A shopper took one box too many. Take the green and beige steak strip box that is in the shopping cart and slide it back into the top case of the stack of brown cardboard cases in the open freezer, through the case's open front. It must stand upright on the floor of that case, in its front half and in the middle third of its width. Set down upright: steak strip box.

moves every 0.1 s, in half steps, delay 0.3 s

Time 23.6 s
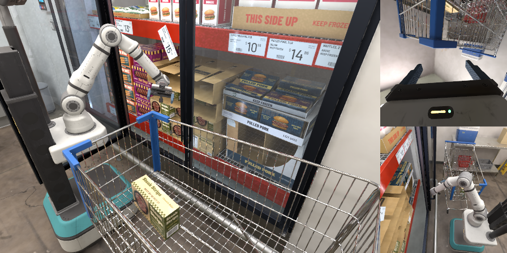C531 R459617507506507400598519507110e397546540

hold
R500498498
R498496496500500498500
R497490488503498492500
R497482475506494485500
R493472457511494473500
R489462438518494462500
R488458422523496454500
R489458410528500449500
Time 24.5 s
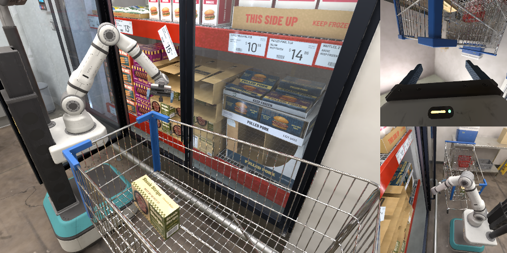C531 R458615504508508401599514509110e394543538

R492466405530508449500
R495472401532514449500
R499484397531518451500
R501494394533522455500
R505506394535526457500
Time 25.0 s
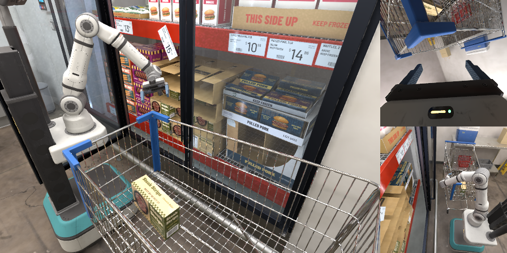C531 R456605483515524404595471508110e377532524

R511514395535530459500
R513526397536532464500
R512536403536532464500
R509546413536532464500
R508556424536532464500
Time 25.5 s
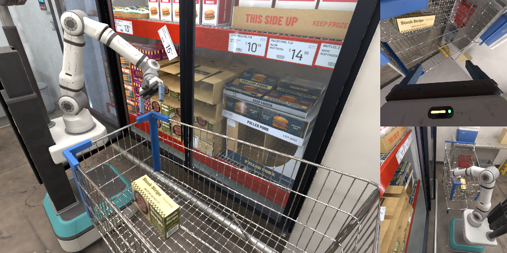C531 R456604455510546412574437475110e371530513

R505562436536532464500
R500566446536534464500
R497570453536536464500
R496576461534536465500
R493578469532538467500
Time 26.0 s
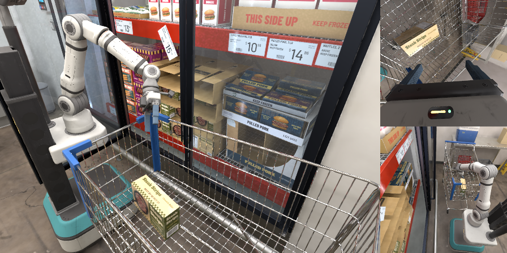C531 R458617433506571429538433436110e377533503

R491578475531540469500
R490580481531542469500
R488582485531544471500
R487584487531546473500
R487584489529546473500
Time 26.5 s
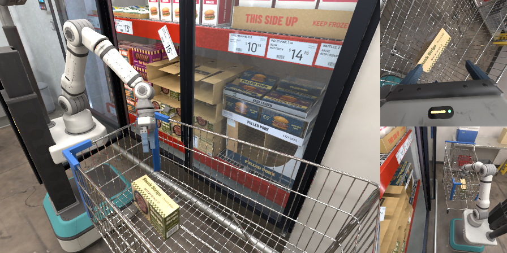C531 R457637423511587451492452413110e383537491

R485584492527546475500
R484582496524546478500
R486570497520540484500
R490552499515530488500
R494530499509520491500
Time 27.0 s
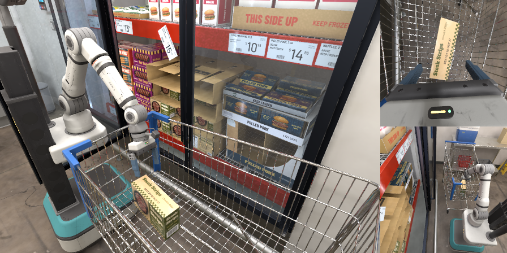C531 R454659420518594470447484417110e388544480

R496516500504510496500
R500506500
hold
R500500500500500500500
hold
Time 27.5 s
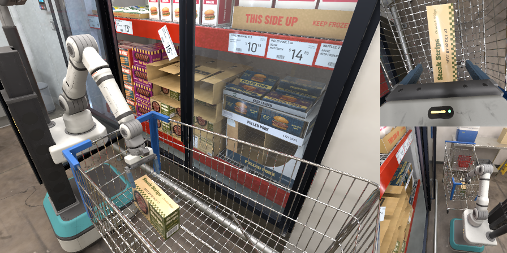C531 R451672419521595477427500432110e390549474

hold
R500502500
R500504500
R500516500
R498534500
R498550500
R500558500498500500500
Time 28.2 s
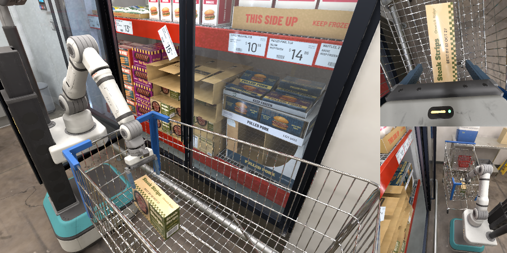C531 R451672419521595477427500432110e391549474

R500562500
R500562500
R500556500498498498500
R500550500
R500538502500500498500
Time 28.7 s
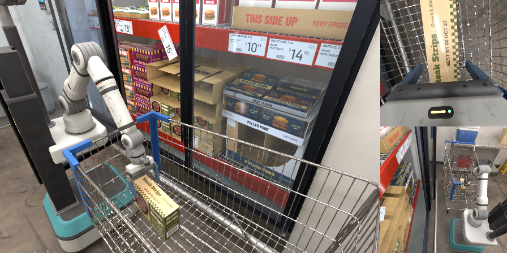C531 R451685419521595477427499432110e396556469

R500520500
R500506500
hold
hold
hold
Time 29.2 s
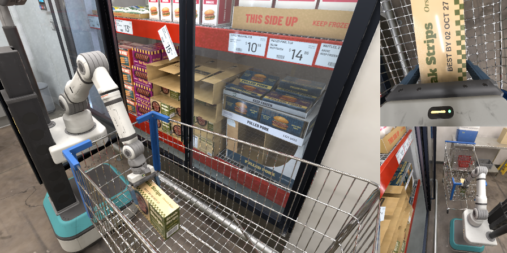C531 R451697419522595476427500431110e401562465

R500500500500500500460
R500500500500500500460
R500500500500500500460
R500500500500500500460
R500500500500500500460
R500500500500500500460
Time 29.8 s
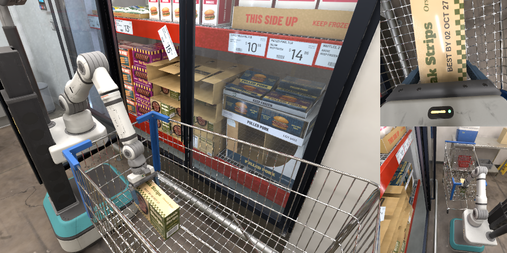C531 R451697419522595476427500431099e401563465

R500498500500500500460
R500498500500500500490
R500498500500500500490
R500496500500500500490
R500488500
R500470500
R502446500
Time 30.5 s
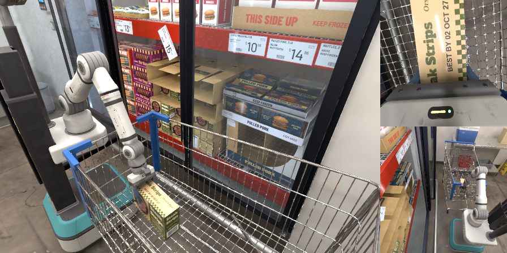C531 R451697419522595476427500431079e401563465

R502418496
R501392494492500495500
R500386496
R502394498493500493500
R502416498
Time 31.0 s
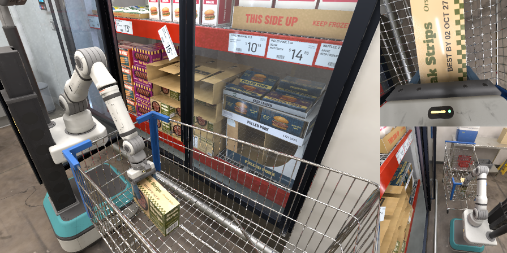C531 R451688420520595478427500431079e398558468

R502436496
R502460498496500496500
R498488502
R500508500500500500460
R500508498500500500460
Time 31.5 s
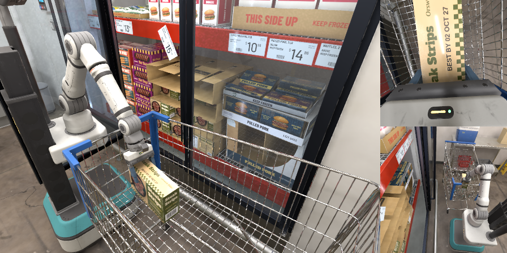C531 R452665419523594475427499431079e387545477

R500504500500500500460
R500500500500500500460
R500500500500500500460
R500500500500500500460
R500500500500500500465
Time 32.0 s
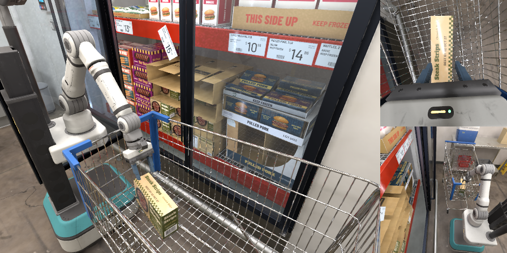C531 R452664419524594475427500431053e387545477

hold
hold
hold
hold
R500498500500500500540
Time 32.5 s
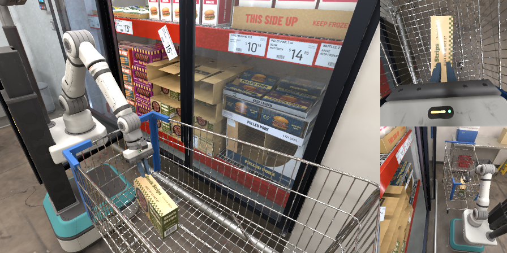C531 R452664419524594475427500431008e387545477

R500498500500500500540
R500500500500500500540
R500500500500500500540
R500500500500500500540
R500500500500500500540
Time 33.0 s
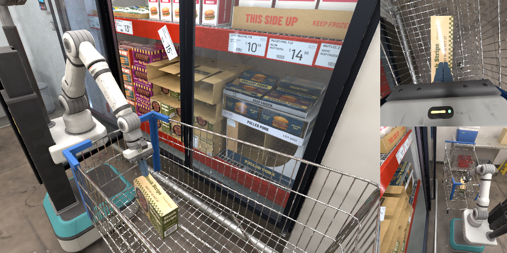C531 R452664419524594475427500431005e387545477

R500500500500500500540
R500500500500500500540
R500498500500500500540
R500500500500500500540
R500500500500500500540
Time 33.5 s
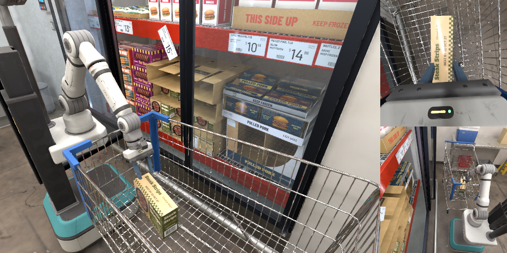C531 R452664419524594475427500431050e387545477

R500500500500500500538
hold
hold
hold
hold
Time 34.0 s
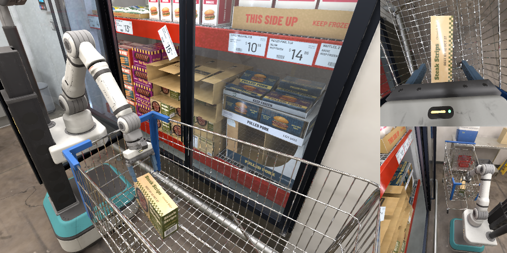C531 R452664419524594475427500431095e387545477

hold
R500504502
R502514502
R504530504500502502500
R505548507498504504500
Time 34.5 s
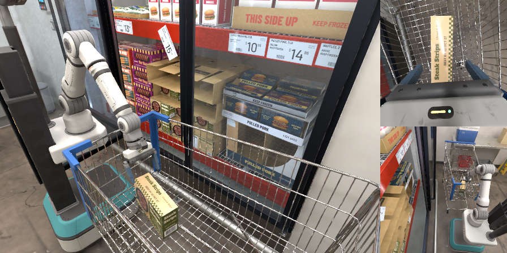C531 R452664419524594475427500431110e387545477

R507562507498504504500
R505570507500504502500
R504568504500506500500
R500564504500506498500
R500560502500506498500
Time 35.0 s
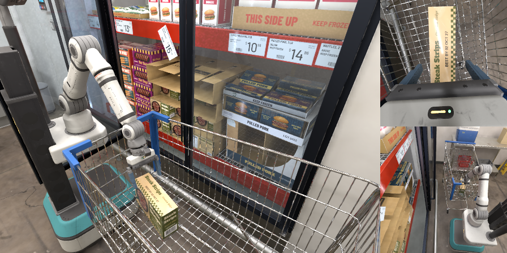C531 R453676420521594473426497433110e392549475

R500556500502504498500
R500552500502504498500
R498540500
R500524500500502498500
hold
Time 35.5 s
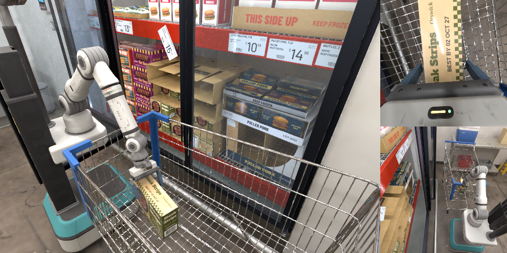C531 R453692421521594473423499437110e400559469

R500502500
hold
hold
hold
R500500500500500500460
